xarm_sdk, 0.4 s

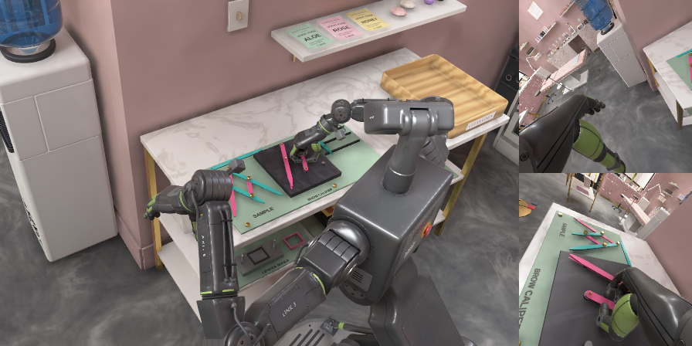R 427 -290 35, -8 8 -99, 73 68 0, 3, tips 17 33 107, 19 58 108, 7 44 64, -10 41 58, -22 41 52. L 344 373 357, 0 0 -100, -100 0 0, 96, tips 15 12 123, 21 -106 124, 4 -106 125, -13 -107 122, -28 -104 102. Base. Camera -244 932 1289, 41 -60 -69, -78 -62 7
right.set_servo_cartesian([426.7, -290.3, 34.5, -179.9, -6.3, 132.8])
right.set_gripper_position(26)
right.move_thumb(17.3, 33.1, 106.8)
right.move_index(18.6, 57.8, 108.2)
right.move_middle(6.8, 44.3, 64.2)
right.move_ring(-10.4, 41.5, 57.9)
right.move_little(-21.7, 41.4, 52.4)
left.set_servo_cartesian([344.0, 372.7, 356.7, 180.0, 0.0, -90.0])
left.set_gripper_position(850)
left.move_thumb(15.0, 12.0, 123.1)
left.move_index(21.1, -105.6, 124.2)
left.move_middle(4.0, -106.2, 125.3)
left.move_ring(-12.6, -106.9, 121.5)
left.move_little(-28.2, -104.4, 102.2)
base.move(0.0, 0.0, 0.0)

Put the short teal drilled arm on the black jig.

right.set_servo_cartesian([426.7, -290.3, 34.6, -179.9, -6.3, 132.8])
right.set_gripper_position(110)
right.move_thumb(17.3, 27.5, 106.8)
right.move_index(17.7, 65.9, 108.2)
right.move_middle(6.8, 43.8, 69.8)
right.move_ring(-10.4, 41.5, 59.4)
right.move_little(-21.2, 40.4, 56.0)
left.set_servo_cartesian([344.1, 372.7, 356.7, 180.0, 0.0, -90.0])
base.move(0.0, -0.2, 0.0)
